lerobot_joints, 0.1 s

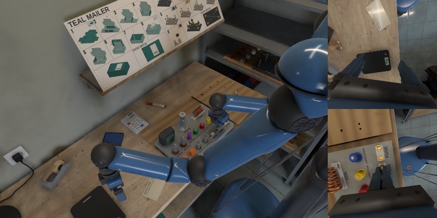R joints -30 -3 100 -11 -106 -52, 364 -101 901, -4 -24 -97, -99 17 0, 8. L joints 34 27 86 0 -114 26, 501 495 1046, 0 0 -100, -86 50 0, 94. Torso joints 816. Base. Camera 85 670 1880, 44 -52 -73, -80 -59 -7
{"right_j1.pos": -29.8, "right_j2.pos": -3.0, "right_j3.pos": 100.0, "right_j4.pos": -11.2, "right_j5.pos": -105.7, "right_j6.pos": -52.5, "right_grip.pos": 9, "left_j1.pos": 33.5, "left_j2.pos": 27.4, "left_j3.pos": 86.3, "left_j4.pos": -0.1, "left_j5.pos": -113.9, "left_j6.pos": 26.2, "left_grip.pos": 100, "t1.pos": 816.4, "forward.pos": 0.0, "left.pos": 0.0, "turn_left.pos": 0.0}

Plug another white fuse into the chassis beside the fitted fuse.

{"right_j1.pos": -29.8, "right_j2.pos": -3.0, "right_j3.pos": 98.8, "right_j4.pos": -11.1, "right_j5.pos": -104.6, "right_j6.pos": -52.3, "right_grip.pos": 0, "left_j1.pos": 33.5, "left_j2.pos": 27.5, "left_j3.pos": 86.2, "left_j4.pos": -0.1, "left_j5.pos": -113.9, "left_j6.pos": 26.2, "left_grip.pos": 100, "t1.pos": 816.4, "forward.pos": -0.1, "left.pos": 0.1, "turn_left.pos": 0.0}
